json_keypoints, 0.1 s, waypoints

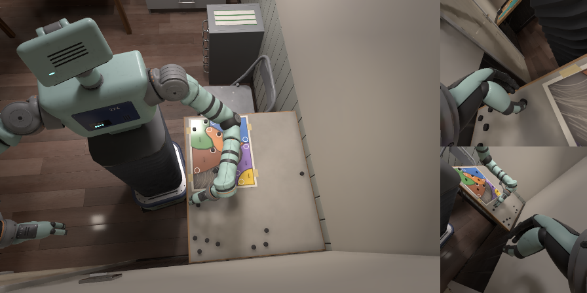R 402 -198 359, 0 1 -100, 27 96 1, 15, tips 13 25 105, 18 53 105, 3 54 105. L 386 220 60, -5 -2 -100, -9 100 -2, 28, tips 13 -19 104, 20 -60 105, 5 -60 105. Base. Camera 572 207 1137, -33 15 -93, 30 95 4
{"right": {"points": [401.8, -198.5, 479.1, 397.1, -214.9, 359.0, 406.5, -180.8, 359.2], "thumb": [12.5, 25.3, 104.7], "index": [18.0, 53.1, 105.3], "middle": [3.1, 53.6, 104.8]}, "left": {"points": [392.1, 223.2, 179.7, 383.8, 244.0, 59.4, 388.1, 196.4, 60.4], "thumb": [12.6, -19.2, 104.2], "index": [20.2, -59.6, 104.9], "middle": [5.4, -59.8, 105.4]}, "base": [0.0, 0.0, 0.000]}

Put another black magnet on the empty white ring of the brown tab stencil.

{"right": {"points": [401.4, -197.5, 479.0, 396.7, -214.5, 359.0, 406.2, -180.5, 359.0], "thumb": [12.7, 26.0, 104.2], "index": [18.0, 52.0, 104.4], "middle": [3.1, 53.7, 104.8]}, "left": {"points": [449.6, 205.8, 178.9, 435.8, 226.3, 59.0, 440.5, 178.9, 59.9], "thumb": [12.8, -18.7, 104.2], "index": [20.3, -58.9, 104.9]}, "base": [-0.3, 0.1, 0.000]}
